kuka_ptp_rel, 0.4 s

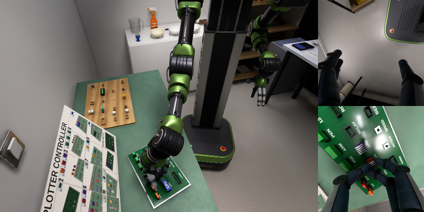R joints 4 51 36 -33 -82 -103, 730 -310 893, -9 10 -99, -19 97 12, 0, tips 0 -11 144, 12 17 147, -12 -7 139. L joints 0 -52 138 0 -105 0, 164 221 832, 37 0 -93, -93 0 -37, 126, tips 0 75 145, 12 -74 147, -12 -74 147. Torso joints 644. Base. Camera 1067 -227 1594, -71 -13 -69, -14 99 -4

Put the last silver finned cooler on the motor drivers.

R: GRIP(8.5)
R: SET_thumb({thumb_x 0.0, thumb_y -1.7, thumb_z 0.8})
R: SET_index({index_x 0.0, index_y 1.2, index_z -0.5})
R: SET_middle({middle_x 0.0, middle_y 11.3, middle_z 3.2})
L: PTP_REL {A1 -0.07, A2 -0.01, A3 0.00, A4 0.02, A5 0.01, A6 0.07}
